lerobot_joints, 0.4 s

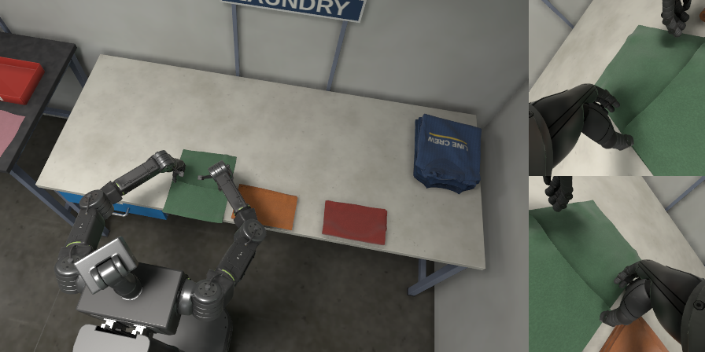R joints 61 19 -65 66 48 -73 32, 620 -95 869, -28 -5 -96, 94 17 -29, 52, tips 12 7 104, 18 72 105, 4 72 105, -11 72 102, -23 75 92. L joints 62 19 -68 66 50 -73 34, 620 94 870, -28 6 -96, -95 16 28, 52, tips 12 -7 104, 18 -72 105, 3 -72 105, -11 -72 102, -23 -74 92. Torso joints 754. Base. Camera -109 -393 2467, 45 6 -89, 18 -98 2
{"right_j1.pos": 60.9, "right_j2.pos": 19.0, "right_j3.pos": -65.1, "right_j4.pos": 65.8, "right_j5.pos": 48.3, "right_j6.pos": -73.4, "right_j7.pos": 31.9, "right_grip.pos": 65, "right_thumb_x.pos": 12.4, "right_thumb_y.pos": 7.0, "right_thumb_z.pos": 104.4, "right_index_x.pos": 17.5, "right_index_y.pos": 71.9, "right_index_z.pos": 105.5, "right_middle_x.pos": 3.6, "right_middle_y.pos": 72.1, "right_middle_z.pos": 105.3, "right_ring_x.pos": -10.7, "right_ring_y.pos": 72.4, "right_ring_z.pos": 102.3, "right_little_x.pos": -23.3, "right_little_y.pos": 74.7, "right_little_z.pos": 91.8, "left_j1.pos": 62.3, "left_j2.pos": 19.5, "left_j3.pos": -67.9, "left_j4.pos": 66.3, "left_j5.pos": 49.6, "left_j6.pos": -72.6, "left_j7.pos": 33.9, "left_grip.pos": 64, "left_thumb_x.pos": 12.3, "left_thumb_y.pos": -7.4, "left_thumb_z.pos": 104.5, "left_index_x.pos": 17.7, "left_index_y.pos": -72.0, "left_index_z.pos": 105.0, "left_middle_x.pos": 3.2, "left_middle_y.pos": -72.0, "left_middle_z.pos": 105.2, "left_ring_x.pos": -10.7, "left_ring_y.pos": -72.4, "left_ring_z.pos": 102.1, "left_little_x.pos": -23.3, "left_little_y.pos": -74.1, "left_little_z.pos": 92.0, "t1.pos": 753.9, "forward.pos": 0.0, "left.pos": 0.0, "turn_left.pos": 0.0}

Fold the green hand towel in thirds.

{"right_j1.pos": 51.7, "right_j2.pos": 34.0, "right_j3.pos": -65.5, "right_j4.pos": 99.4, "right_j5.pos": 31.4, "right_j6.pos": -70.4, "right_j7.pos": 50.7, "right_grip.pos": 74, "right_thumb_x.pos": 12.4, "right_thumb_y.pos": 3.3, "right_thumb_z.pos": 104.4, "right_index_x.pos": 17.5, "right_index_y.pos": 75.6, "right_index_z.pos": 105.5, "right_middle_x.pos": 3.6, "right_middle_y.pos": 75.8, "right_middle_z.pos": 105.3, "right_ring_x.pos": -10.7, "right_ring_y.pos": 76.1, "right_ring_z.pos": 102.3, "right_little_x.pos": -22.8, "right_little_y.pos": 77.6, "right_little_z.pos": 91.1, "left_j1.pos": 55.6, "left_j2.pos": 34.9, "left_j3.pos": -70.6, "left_j4.pos": 99.5, "left_j5.pos": 33.1, "left_j6.pos": -69.4, "left_j7.pos": 54.2, "left_grip.pos": 74, "left_thumb_x.pos": 12.2, "left_thumb_y.pos": -2.5, "left_thumb_z.pos": 104.5, "left_index_x.pos": 17.7, "left_index_y.pos": -75.7, "left_index_z.pos": 105.0, "left_middle_x.pos": 3.2, "left_middle_y.pos": -75.6, "left_middle_z.pos": 105.2, "left_ring_x.pos": -10.8, "left_ring_y.pos": -76.1, "left_ring_z.pos": 102.1, "left_little_x.pos": -23.2, "left_little_y.pos": -77.2, "left_little_z.pos": 91.0, "t1.pos": 754.8, "forward.pos": -0.1, "left.pos": 0.0, "turn_left.pos": 0.0}
